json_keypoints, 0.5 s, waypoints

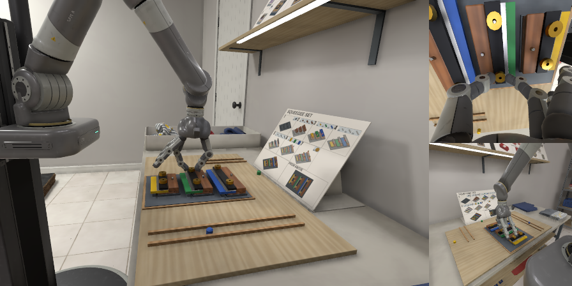R 503 3 73, -5 0 -100, -100 4 5, 20, tips 0 -23 176, 30 119 162, 0 20 178, -30 118 163. Base. Camera 449 -776 341, 16 96 -23, 99 -16 4
{"arm": {"points": [508.5, 2.6, 193.2, 522.6, 2.3, 72.4, 483.1, 4.0, 74.3], "thumb": [0.0, -22.8, 176.1], "index": [30.3, 119.3, 161.5], "middle": [0.0, 20.0, 177.9], "ring": [-30.3, 117.6, 162.6]}, "base": [0.0, 0.0, 0.000]}

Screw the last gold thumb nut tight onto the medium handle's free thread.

{"arm": {"points": [508.2, 1.7, 193.3, 514.8, 0.5, 72.9, 490.6, 5.9, 74.1], "thumb": [0.0, -18.3, 174.9], "index": [30.3, 111.9, 167.0], "middle": [0.0, 16.3, 176.5], "ring": [-30.3, 111.7, 167.0]}}
